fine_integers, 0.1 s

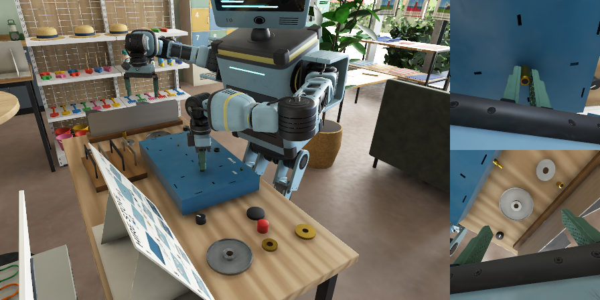R 342 -400 219, 1 1 -100, 58 -81 0, 110. L 418 60 90, 1 0 -100, 57 82 1, 15. Base. Camera 1009 751 614, -63 -62 -46, -70 71 0
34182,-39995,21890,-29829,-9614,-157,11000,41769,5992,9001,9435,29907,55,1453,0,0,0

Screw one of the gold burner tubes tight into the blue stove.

34225,-40014,21859,-29825,-9613,-151,11000,41768,5977,8715,15801,27144,139,44,-10,-4,-2
